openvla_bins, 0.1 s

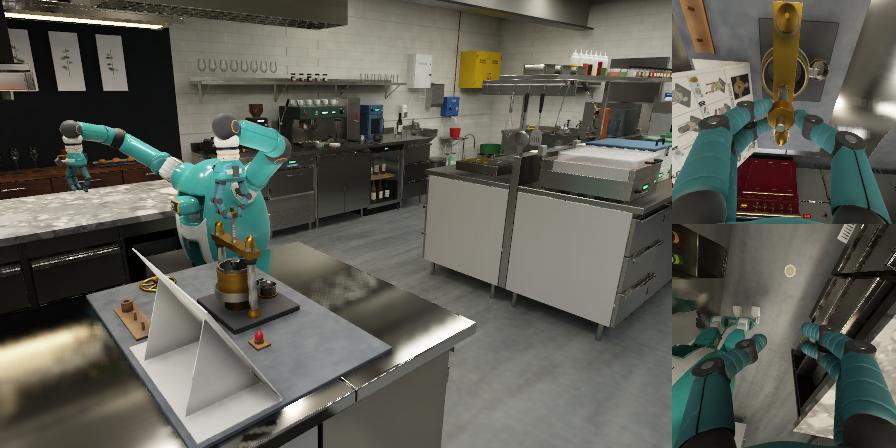R -1047 -150 1821, 0 95 30, -90 -14 41, 37, tips 0 -28 145, 12 26 147, -12 27 147. L -287 -32 1241, 4 97 22, 76 -17 63, 20, tips 0 17 145, 12 -20 146, -12 -19 146. Base. Camera 658, 0 -95 -30

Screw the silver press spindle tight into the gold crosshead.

128 128 128 128 128 128 76 128 128 128 128 128 128 128 128 128 128 133 129 128 128 128 10 128 128 128 128 128 128 128 128 128 128 128 128
